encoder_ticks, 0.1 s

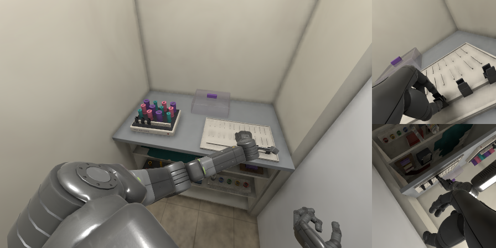R joints -11 13 -18 128 14 -38 -114, 434 -113 161, 99 -13 0, 12 90 -42, 37, tips 15 20 124, 23 73 126, 7 73 125, -10 40 66, -21 39 60. L joints 37 11 -32 66 -22 -61 69, 655 212 47, 34 9 -94, -80 -50 -34, 2, tips 15 -34 124, 16 -59 125, 6 -44 67, -10 -40 59, -21 -40 53. Torso joints 396. Base. Head 44 41. Camera 52 59 657, 55 52 -65, 69 -72 0
1920,2194,1842,3506,2205,1619,746,37,15,20,124,23,73,126,7,73,125,-10,40,66,-21,39,60,2466,2168,1678,2804,1802,1356,2836,2,15,-34,124,16,-59,125,6,-44,67,-10,-40,59,-21,-40,53,396,0,0,2048,2546,2511

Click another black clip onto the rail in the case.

1920,2194,1842,3506,2205,1619,746,38,15,20,124,23,74,126,7,73,125,-10,40,65,-22,39,59,2463,2171,1679,2813,1803,1353,2834,0,17,-52,118,18,-43,119,6,-44,65,-10,-41,57,-21,-40,52,396,0,0,2048,2546,2511
